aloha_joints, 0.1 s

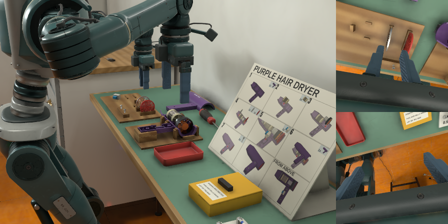R joints 91 96 -74 130 -80 102 -146, 287 -390 256, 0 0 -100, 0 -100 0, 110. L joints 66 50 -77 120 74 -93 71, 378 182 107, 0 0 -100, 5 -100 0, 30. Torso joints 424. Base. Camera -47 -1270 543, 32 88 -34, 94 -34 0
[1.152, 0.869, -1.348, 2.097, 1.284, -1.616, 1.243, 0.27, 1.580, 1.684, -1.298, 2.263, -1.389, 1.783, -2.542, 1.00, 0.424, 0.000, 0.000, 0.000]

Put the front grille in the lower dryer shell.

[1.142, 0.885, -1.352, 2.100, 1.275, -1.606, 1.232, 0.27, 1.580, 1.683, -1.298, 2.263, -1.389, 1.783, -2.542, 1.00, 0.424, 0.000, 0.000, 0.000]
